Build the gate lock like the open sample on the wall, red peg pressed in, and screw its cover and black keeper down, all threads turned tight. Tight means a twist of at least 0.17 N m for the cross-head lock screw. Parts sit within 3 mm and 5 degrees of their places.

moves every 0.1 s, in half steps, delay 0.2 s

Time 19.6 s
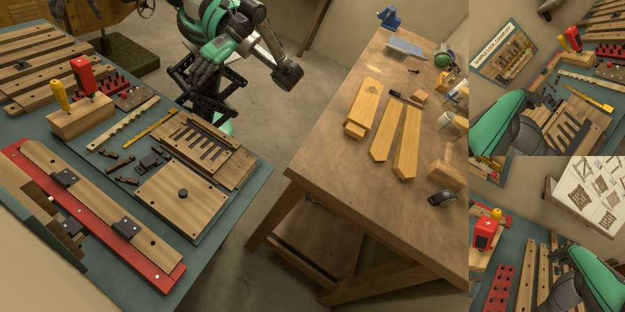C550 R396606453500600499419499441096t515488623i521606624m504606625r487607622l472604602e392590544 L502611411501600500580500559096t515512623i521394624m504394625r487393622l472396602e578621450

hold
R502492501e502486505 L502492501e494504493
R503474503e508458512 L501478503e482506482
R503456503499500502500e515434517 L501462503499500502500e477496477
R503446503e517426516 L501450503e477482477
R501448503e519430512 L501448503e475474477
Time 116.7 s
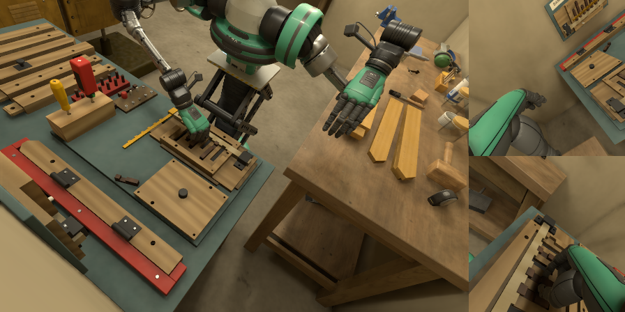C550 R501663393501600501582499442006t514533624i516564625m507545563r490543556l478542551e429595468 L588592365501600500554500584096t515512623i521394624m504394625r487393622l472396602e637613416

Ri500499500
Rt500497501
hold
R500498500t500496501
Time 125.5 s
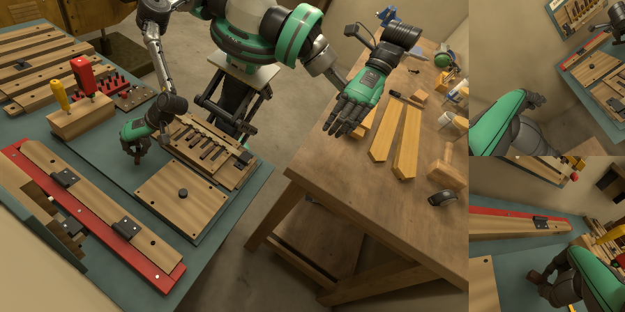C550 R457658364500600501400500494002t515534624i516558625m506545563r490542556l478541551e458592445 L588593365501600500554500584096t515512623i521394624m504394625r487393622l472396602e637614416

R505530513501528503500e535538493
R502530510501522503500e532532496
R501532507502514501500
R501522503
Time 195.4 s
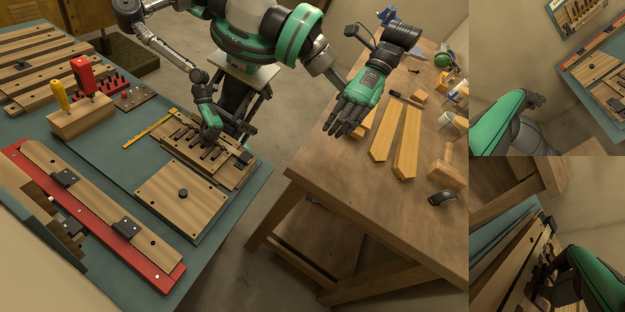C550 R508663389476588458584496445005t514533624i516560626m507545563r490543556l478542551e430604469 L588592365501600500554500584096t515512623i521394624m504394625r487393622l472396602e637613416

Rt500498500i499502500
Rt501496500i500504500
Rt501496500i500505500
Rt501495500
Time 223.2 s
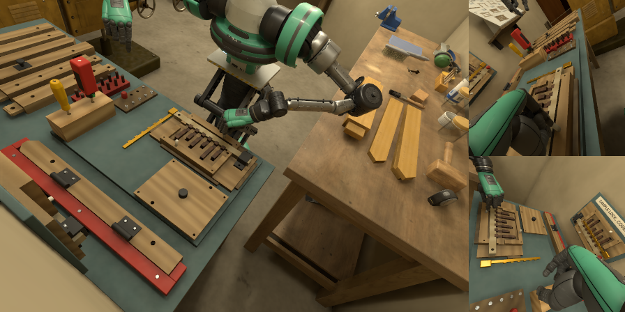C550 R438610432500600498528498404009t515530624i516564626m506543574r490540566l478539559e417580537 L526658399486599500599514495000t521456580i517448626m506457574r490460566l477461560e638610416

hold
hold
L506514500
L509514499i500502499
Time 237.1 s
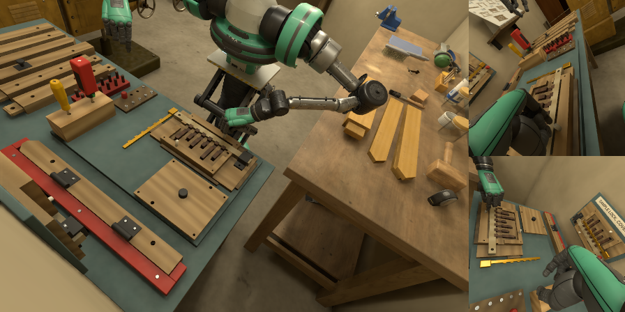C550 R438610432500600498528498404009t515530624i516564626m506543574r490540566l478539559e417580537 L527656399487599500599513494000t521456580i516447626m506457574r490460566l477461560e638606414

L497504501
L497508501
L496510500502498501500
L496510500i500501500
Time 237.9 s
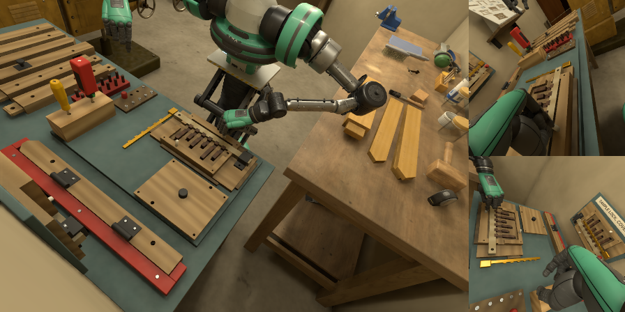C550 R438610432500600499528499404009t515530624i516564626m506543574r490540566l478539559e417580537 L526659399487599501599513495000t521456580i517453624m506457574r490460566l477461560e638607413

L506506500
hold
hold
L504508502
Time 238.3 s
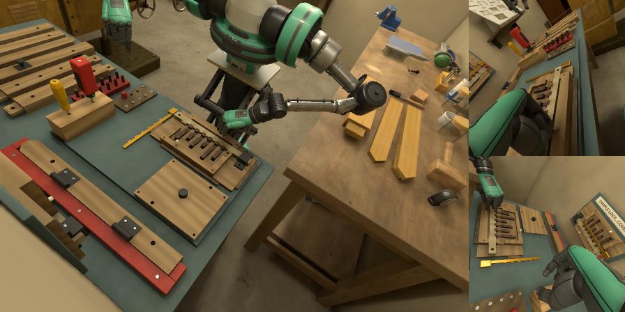C550 R438610432500600499528499404009t515530624i516564626m506543574r490540566l478539559e417580537 L526659399486599501599514495000t521456580i517452625m506457574r490460566l477461560e638606413

L506508500
L506508500
Li500501500
hold
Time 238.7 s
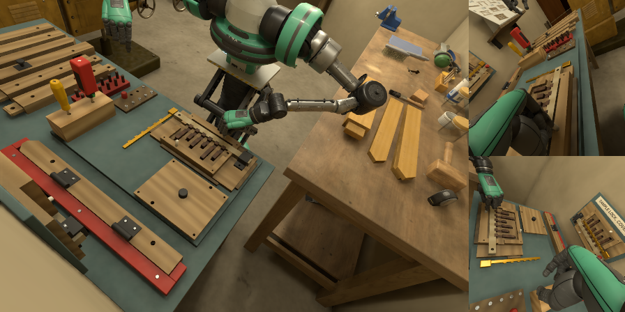C550 R438610432500600499528498404009t515530624i516564626m506543574r490540566l478539559e417580537 L526659399486599501599514495000t521456580i517451625m506457574r490460566l477461560e638606414

hold
L506510500i500502499
L508512501i500503499
Li500503499
L506512500
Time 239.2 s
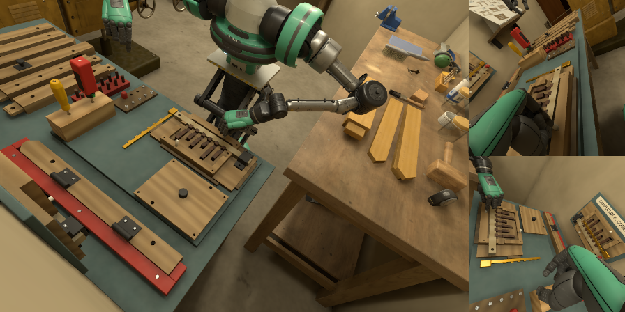C550 R438610432500600498528498404009t515530624i516564626m506543574r490540566l478539559e417580537 L527659400486599501599514495000t521456580i517450625m506457574r490460566l477461560e639606414

hold
Li500504499
Li500505499
Li501506498
hold
L509514499
L511516500i501507498
hold
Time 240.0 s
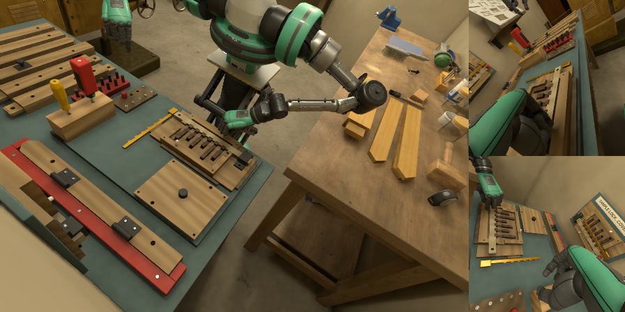C550 R437610432500600498528498404009t515530624i516564626m506543574r490540566l478539559e417580537 L527659400486599501599514495000t521456580i517449625m506457574r490460566l477461560e639606415

Li501507497
hold
Li501505498
hold
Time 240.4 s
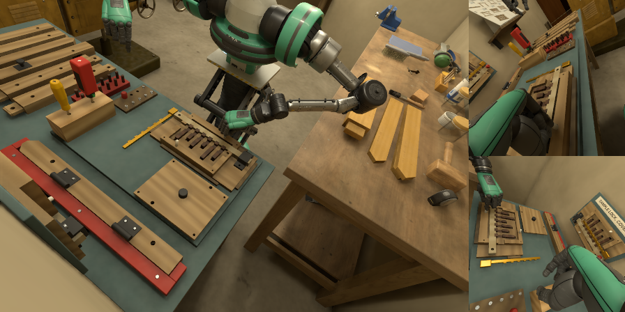C550 R437610432500600498528498404009t515530624i516564626m506543574r490540566l478539559e417580537 L527659400486599501599514495000t521456580i517452625m506457574r490460566l477461560e639606415

hold
L504508500i500504499
L502502501e498490490
L502494501
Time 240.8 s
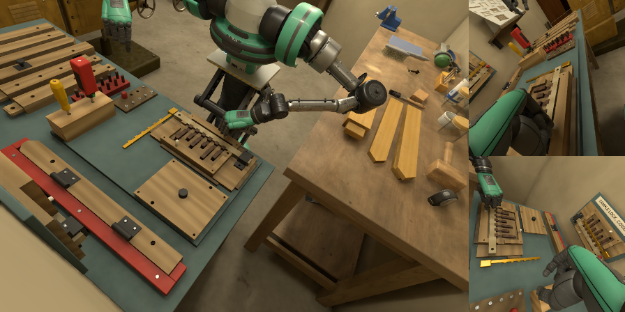C550 R437610432500600498528498404009t515530624i516564626m506543574r490540566l478539559e417580537 L527659400486599501599514495000t521456580i517452624m506457574r490460566l477461560e639606415

L502488501
L502484501i500503499
L500482500i500499500
L499490502
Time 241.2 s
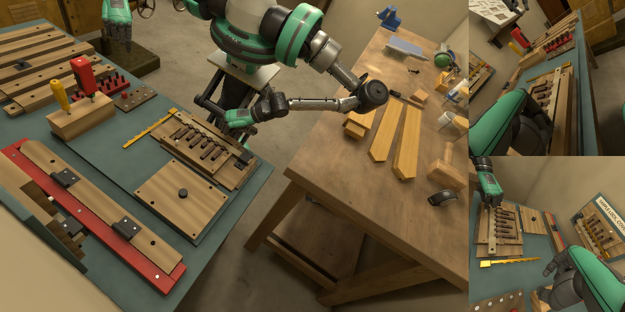C550 R438610432500600499528499404009t515530624i516564626m506543574r490540566l478539559e417580536 L527657400487599501599513495000t521456580i518455623m506457574r490460566l477461560e639605414

L500496500
Li500498501
hold
L497498501
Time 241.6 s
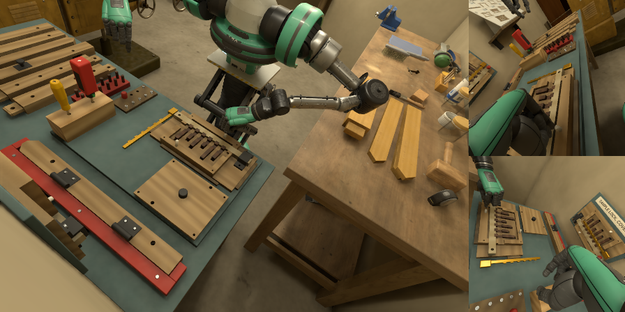C550 R438610432500600499528499404009t515530624i516564626m506543574r490540566l478539559e417580537 L527655400487599501599513495000t521456580i518455624m506457574r490460566l477461560e639605414

L487482495500504500500i499498501
L477464488500508500500e478500469
L468464483500512500500e467546475
L459472483499514502500e451578477
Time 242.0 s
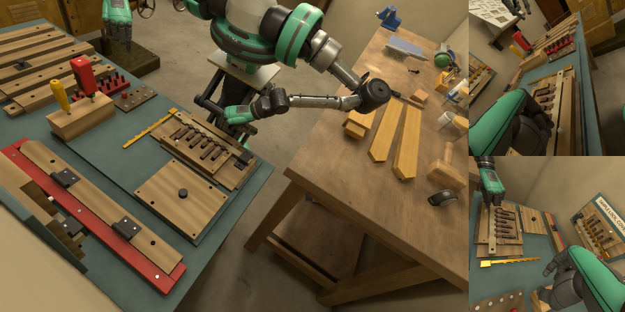C550 R438610432500600499528499404009t515530624i516564626m506543574r490540566l478539559e417580537 L525652398487599501599513492000t521456580i517453624m506457574r490460566l477461560e637603410

L457476484499516502500e438586478
L457476484500516500500e433572474
L441480475500520500500e413560464
L417490466500528500500e381556453
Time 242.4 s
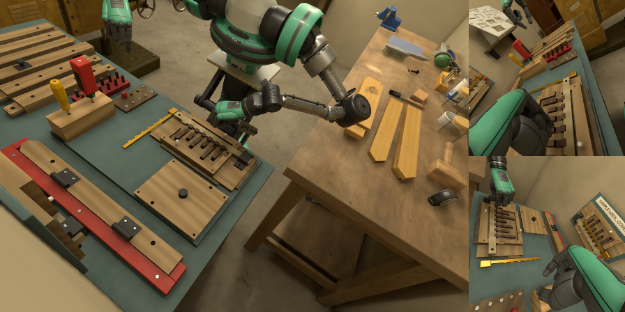C550 R438610432500600499528499404009t515530624i516564626m506543574r490540566l478539559e417580536 L516646394487599503597513482000t521456580i517453624m506457574r490460566l477461560e624620405

L402498459497534501500
L398506460497536501500
L412518466497532501500
L433530474499524502500
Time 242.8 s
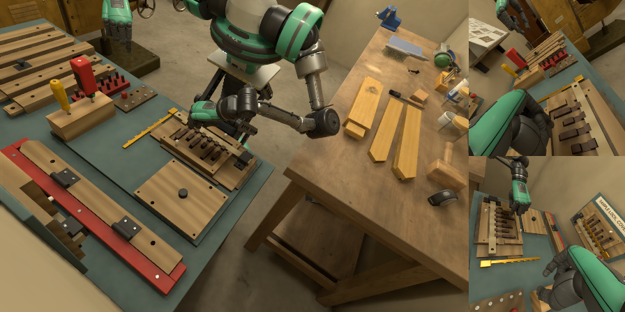C550 R438610432500600499528499404009t515530624i516564626m506543574r490540566l478539559e417580537 L497646386489599506590513459000t521456580i517453624m506457574r490460566l477461560e596629395

L456534482499514502500
L473528487499508502500
L486518492497504501500
L495506496497502501500
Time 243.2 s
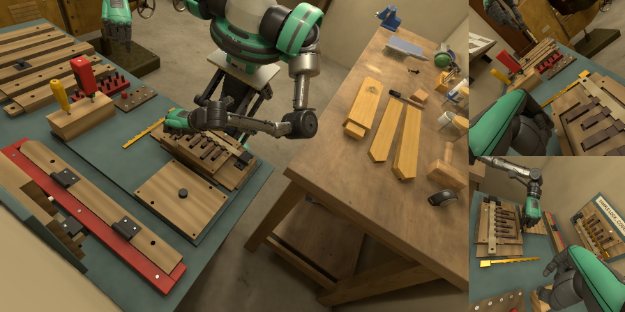C550 R438610432500600499528499404009t515530624i516564626m506543574r490540566l478539559e417580537 L485653382490599508584513447000t521456580i517453624m506457574r490460566l477461560e582630393

hold
hold
hold
L503504499
L503506499502498501500
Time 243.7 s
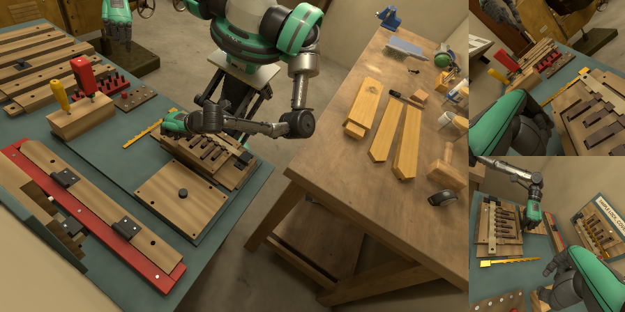C550 R438610432500600499528499404009t515530624i516564626m506543574r490540566l478539559e417580537 L485654381490599507583513446000t521456580i517453624m506457574r490460566l477461560e581630393

L503508499
L503508499500498500500
L503508499
L503508499
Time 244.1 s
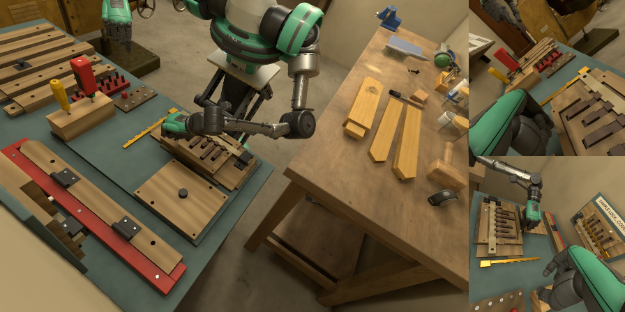C550 R438610432500600499528499404009t515530624i516564626m506543574r490540566l478539559e417580537 L485656381489599507584513447000t521456580i517453624m506457574r490460566l477461560e582631394

L500508500
L498508499
L498510499
L498510499
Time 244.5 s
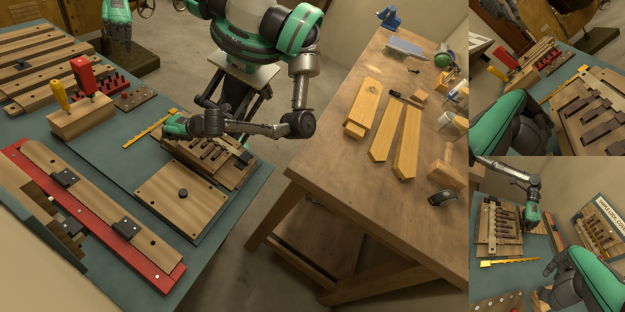C550 R438610432500600499528499404009t515530624i516564626m506543574r490540566l478539559e417580537 L485657381489599507584513447000t521456580i517453624m506457574r490460566l477461560e582631394

hold
Li500498501
hold
Li500497501
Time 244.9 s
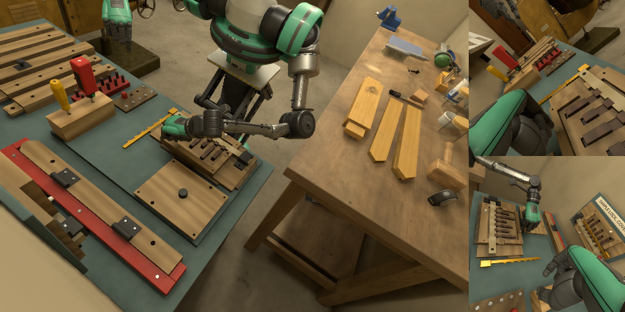C550 R438610432500600499528499404009t515530624i516564626m506543574r490540566l478539559e417580537 L485657381489599507584513447000t521456580i517453624m506457574r490460566l477461560e582631394

hold
Li499498501
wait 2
L500508500
L501512498i499497501
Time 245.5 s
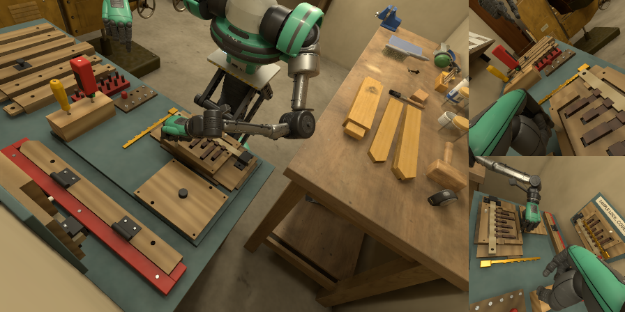C550 R438610432500600499528499404009t515530624i516564626m506543574r490540566l478539559e417580537 L485657380489599507584513447000t521456580i517453624m506457574r490460566l477461560e582631394

hold
L503514499
hold
hold
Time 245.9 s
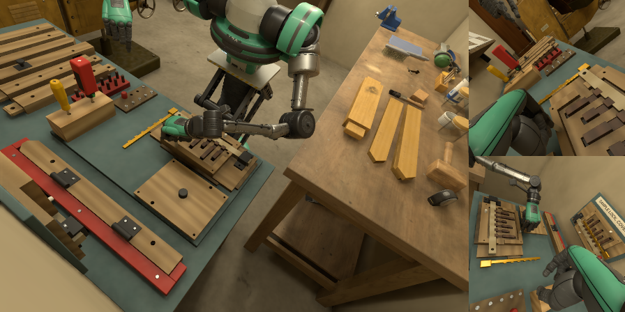C550 R438610432500600498528498404009t515530624i516564626m506543574r490540566l478539559e417580537 L485658380488599507584514447000t521456580i517451625m506457574r490460566l477461560e582631394

hold
hold
hold
Li500501500
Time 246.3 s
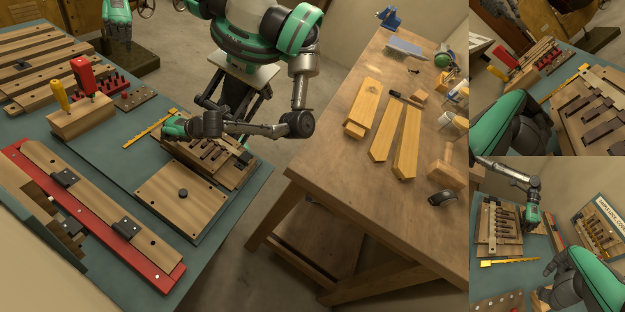C550 R438610432500600499528498404009t515530624i516564626m506543574r490540566l478539559e417580537 L485658380488599507584514447000t521456580i517450625m506457574r490460566l477461560e582631394

L504512500
L507512499
L509512499i500502499
L507514499
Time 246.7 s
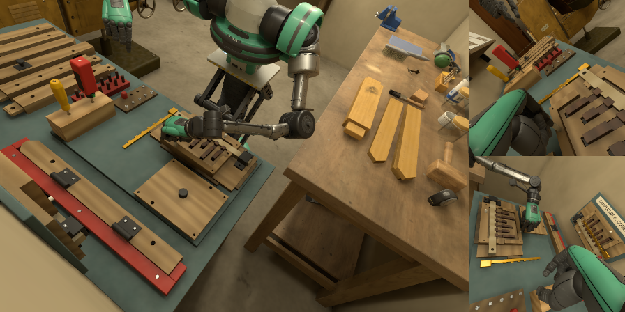C550 R438610432500600498528498404009t515530624i516564626m506543574r490540566l478539559e417580537 L485658380488599507584514447000t521456580i517450625m506457574r490460566l477461560e582631394

Li500502499
L504514500i500504499
Li500503499
Li501505498
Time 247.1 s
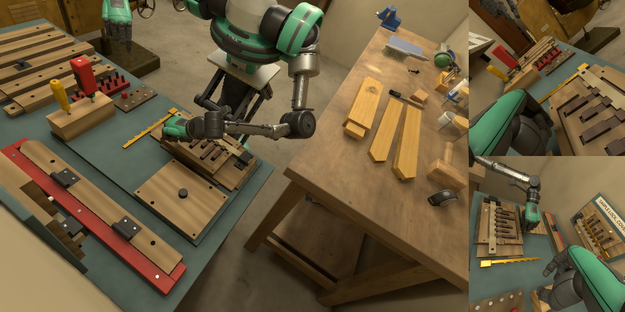C550 R438610433500600498528498404009t515530624i516564626m506543574r490540566l478539559e417580537 L486658380488599507584514447000t521456580i517451625m506457574r490460566l477461560e583631394

Li500502499
Li500499500
Li500499500
hold
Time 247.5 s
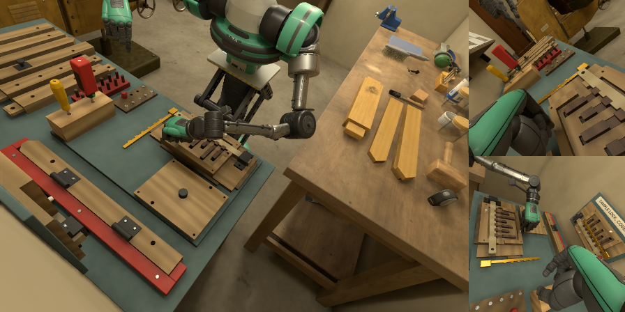C550 R438610432500600498528498404009t515530624i516564626m506543574r490540566l478539559e417580537 L486658380489599507584514447000t521456580i518454624m506457574r490460566l477461560e583632394

hold
hold
hold
L500510500
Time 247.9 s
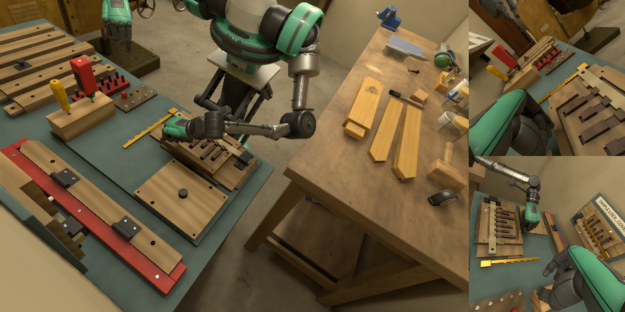C550 R438610432500600498528498404009t515530624i516564626m506543574r490540566l478539559e417580537 L486658380489599507584514447000t521456580i518454624m506457574r490460566l477461560e583632394

hold
L498512499
hold
L500512500i499495502
hold
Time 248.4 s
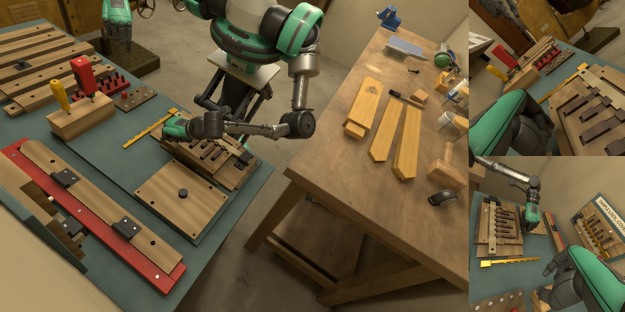C550 R438610432500600498528498404009t515530624i516564626m506543574r490540566l478539559e417580537 L485658380489599507584513447000t521456580i518456623m506457574r490460566l477461560e582632394

Li499497501
Li499496501
Li499495501
Li499496501
hold
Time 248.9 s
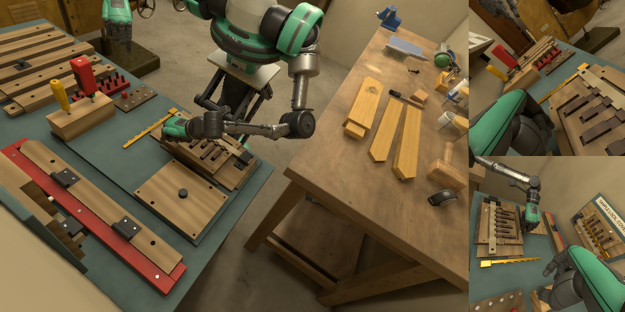C550 R438610432500600498528498404009t515530624i516564626m506543574r490540566l478539559e417580537 L485658380489599507584513447000t521456580i518455623m506457574r490460566l477461560e582632394

L498514499i499495502
L497516501i498492502
L497520501i499494502
L499524502i499493502
L502526501
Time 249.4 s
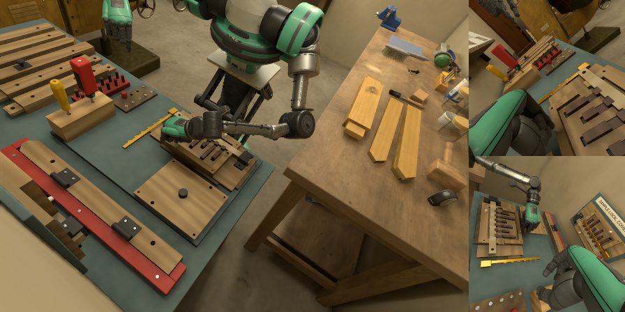C550 R438610432500600498528498404009t515530624i516564626m506543574r490540566l478539559e417580537 L485659380488599507584514447000t521456580i518455623m506457574r490460566l477461560e582632394

L502526501501500498500i499493502
hold
L504524502i498492502
L504514502
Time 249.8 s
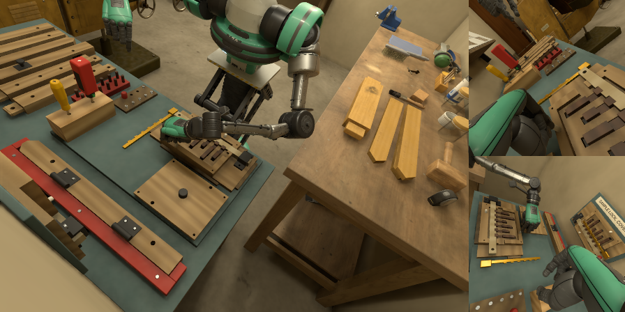C550 R438610433500600498528498404009t515530624i516564626m506543574r490540566l478539559e417580537 L484659380488599507584514448000t521456580i518455624m506457574r490460566l477461560e582632394

L504502500i498492502
L506492500i498491502
L506484500501500498500i498491502
L504486502i499494501
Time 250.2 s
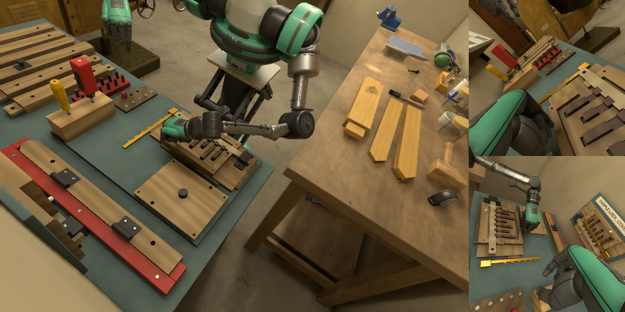C550 R438610432500600499528499404009t515530624i516564626m506543574r490540566l478539559e417580537 L485658380489599507584513448000t521456580i517451625m506457574r490460566l477461560e582632394

Li500501500
Li500503499
hold
hold
L498500499
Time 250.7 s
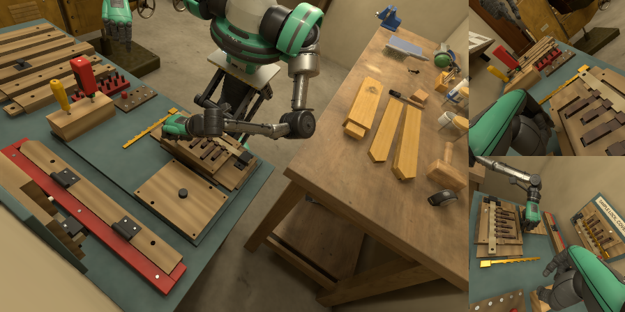C550 R438610432500600499528499404009t515530624i516564626m506543574r490540566l478539559e417580537 L485656380490599508584513448000t521456580i517452625m506457574r490460566l477461560e582631394

L494500498
L496502498
L498506499
L500508500
L502508501
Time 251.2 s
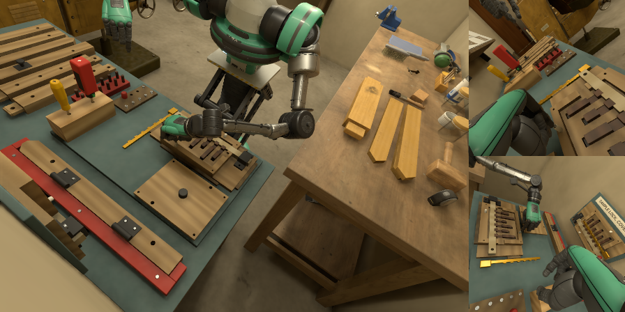C550 R438610432500600499528499404009t515530624i516564626m506543574r490540566l478539559e417580537 L485657380490599508584513448000t521456580i517452625m506457574r490460566l477461560e581631394

L504506502
L502504501
L502504501i500499500
hold
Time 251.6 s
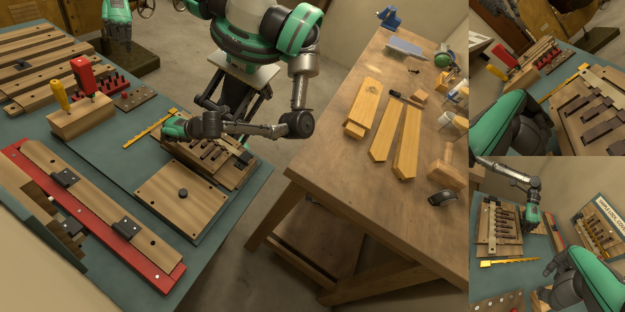C550 R438610432500600499528499404009t515530624i516564626m506543574r490540566l478539559e417580537 L485658380489599508584513448000t521456580i517451625m506457574r490460566l477461560e582631394

Li500499501
Li499497501
Li500498501
Li500499500
Li500501500
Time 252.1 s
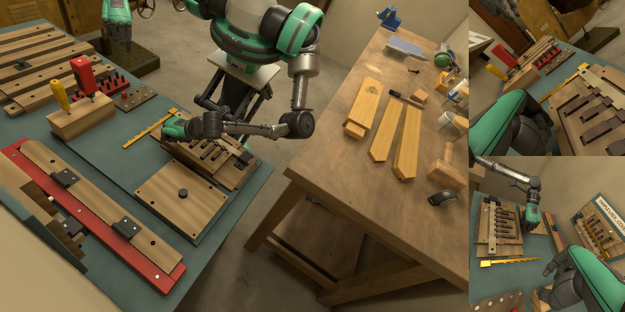C550 R438610432500600499528499404009t515530624i516564626m506543574r490540566l478539559e417580537 L485658380489599508584513448000t521456580i517450625m506457574r490460566l477461560e582631394

L501504503i500503499
L504506502i501506498
L504508500i501504499
L504510500
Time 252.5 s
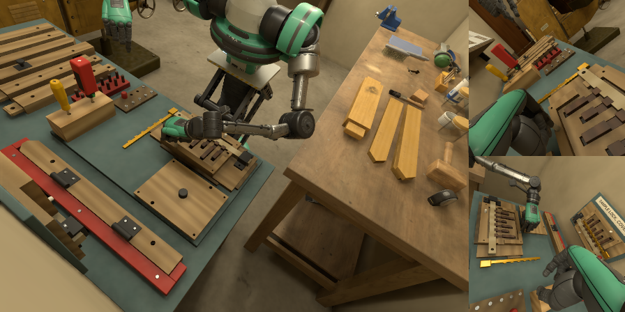C550 R438610432500600499528499404009t515530624i516564626m506543574r490540566l478539559e417580537 L485658380489599507584513448000t521456580i517451625m506457574r490460566l477461560e582632394

hold
L504510500
Li500503499
hold
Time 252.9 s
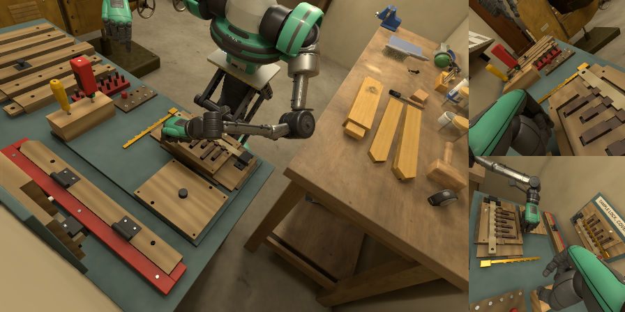C550 R438610432500600498528498404009t515530624i516564626m506543574r490540566l478539559e417580537 L485659380489599508584513448000t521456580i518452625m506457574r490460566l477461560e582632394

hold
hold
L504514500
L504518500
L504520500
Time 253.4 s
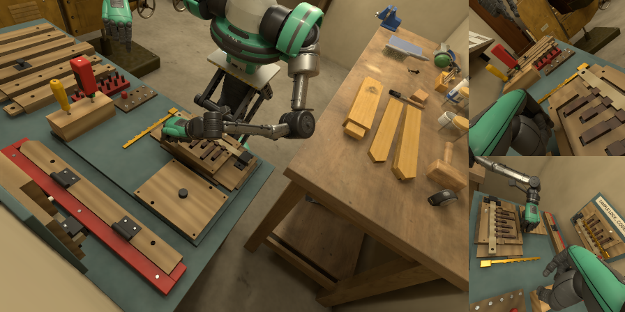C550 R438610432500600499528498404009t515530624i516564626m506543574r490540566l478539559e417580537 L485659380489599508584513448000t521456580i517452624m506457574r490460566l477461560e582632394

L505524498i500502499
L507526499
L507528499
hold
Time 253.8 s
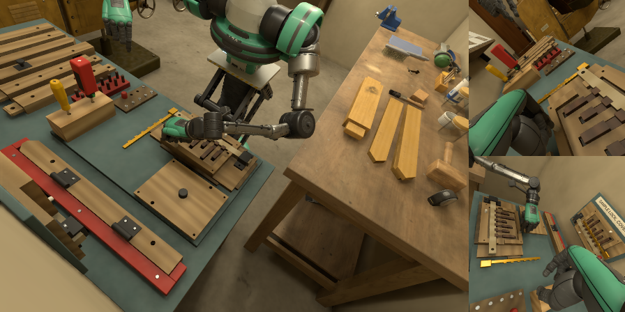C550 R438610433500600498528498404009t515530624i516564626m506543574r490540566l478539559e417580537 L485659381488599508584514448000t521456580i518454624m506457574r490460566l477461560e583632395

L505524498
L505514498i499497501
L503500497
L503488497499502497500i500499500
